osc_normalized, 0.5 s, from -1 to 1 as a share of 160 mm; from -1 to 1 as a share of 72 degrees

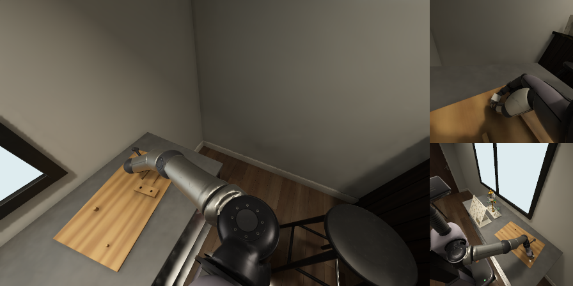R 591 -366 21, 40 -40 -83, -70 -71 0, 4, tips 13 28 104, 13 52 105, 5 37 57, -8 34 51. Base. Head -61 46. Camera 90 -73 681, 33 -61 -72, -88 -48 0

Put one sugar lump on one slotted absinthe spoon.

[0.023, 0.060, 0.130, 0.004, 0.003, 0.031, 1.00, 0.000, 0.000, 0.000, 0.000, 0.000, 0.000, 0.000, 0.001, -0.011, 0.000, 0.006, -0.010, 0.000, 0.000, 0.000, 0.000, 0.000]
